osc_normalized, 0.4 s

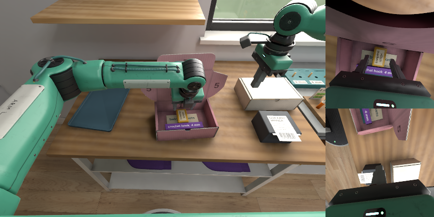R 544 -327 218, 1 0 -100, 100 5 1, 0. L 561 -92 82, 25 1 -97, 6 -100 0, 60. Base. Head -1 49. Camera 134 -3 563, 66 -1 -75, -1 -100 0

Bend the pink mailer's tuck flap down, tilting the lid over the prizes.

[0.000, -0.002, 0.219, 0.000, 0.000, 0.000, 1.00, 0.000, 0.001, 0.220, 0.000, 0.000, 0.000, -0.09, 0.000, 0.000, 0.000, 0.000, 0.000]
